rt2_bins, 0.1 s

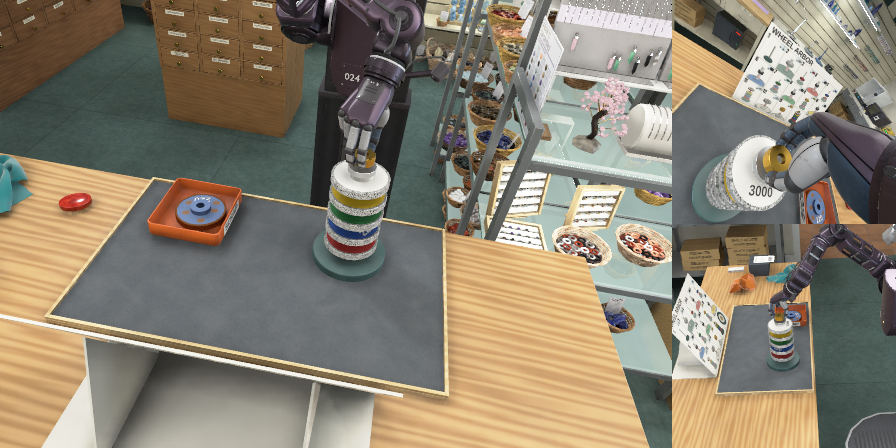R 533 30 240, 0 0 -100, 92 -39 -1, 31, tips 12 17 105, 20 60 105, 5 60 105, -8 34 48, -18 34 43. Base. Camera 1192 36 661, -75 -4 -66, -14 99 10

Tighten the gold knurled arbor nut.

0 128 129 128 128 128 167 139 128 126 128 128 130 128 128 130 128 128 128 128 128 128 128 128 128 128
